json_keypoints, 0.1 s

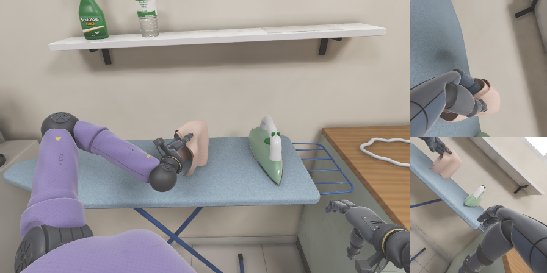R 612 -74 929, 24 30 -92, 59 71 38, 83, tips 17 -11 104, 26 92 106, 7 92 106. L 550 399 1024, 98 7 20, -4 -86 51, 0, tips 17 -32 107, 26 -47 108, 7 -47 108. Camera 143 -130 1420, 58 63 -51, 72 -70 -5
{"right": {"points": [582.8, -109.7, 1039.7, 581.4, -110.1, 909.2, 642.3, -37.5, 948.7], "thumb": [16.7, -11.1, 104.1], "index": [26.3, 92.3, 106.1], "middle": [7.2, 92.3, 106.1]}, "left": {"points": [433.0, 389.8, 999.1, 549.7, 390.0, 1028.7, 550.5, 407.3, 1018.5], "thumb": [17.1, -31.8, 106.6], "index": [26.3, -47.4, 108.1], "middle": [7.2, -47.5, 108.1]}}

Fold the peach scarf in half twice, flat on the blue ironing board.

{"right": {"points": [582.8, -109.9, 1039.7, 581.5, -110.3, 909.2, 642.3, -37.8, 948.7], "thumb": [16.7, -11.2, 104.1], "index": [26.3, 92.7, 106.1], "middle": [7.2, 92.4, 106.1]}, "left": {"points": [432.1, 397.4, 1014.1, 549.2, 397.0, 1042.5, 549.7, 414.7, 1033.3], "thumb": [21.9, -71.1, 83.2], "index": [26.3, -20.0, 89.6], "middle": [7.2, -30.0, 98.6]}}
